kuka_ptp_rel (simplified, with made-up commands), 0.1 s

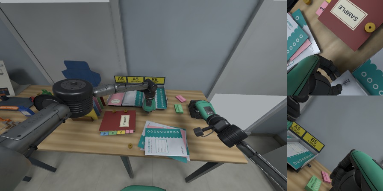R joints -16 49 -4 129 -1 -29 46, 480 -242 996, 62 10 -78, 77 13 63, 0, tips 21 44 80, 17 48 124, 6 44 74, -10 40 66, -22 38 59. L joints 84 6 -104 57 88 -70 -132, 579 2 901, 66 -6 -75, 75 -7 66, 14, tips 15 -32 124, 24 -62 125, 6 -61 125, -10 -40 66, -22 -39 60. Torso joints 338. Base. Head 3 38. Camera 105 4 1404, 76 4 -65, 5 -100 0

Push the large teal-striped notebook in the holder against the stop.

R: PTP_REL {A1 -0.01, A2 -0.02, A3 -0.01, A4 0.05, A5 -0.04, A6 -0.05, A7 -0.01}
L: PTP_REL {A1 -0.01, A2 -0.11, A3 0.16, A4 -0.50, A5 0.06, A6 -0.10, A7 -0.42}
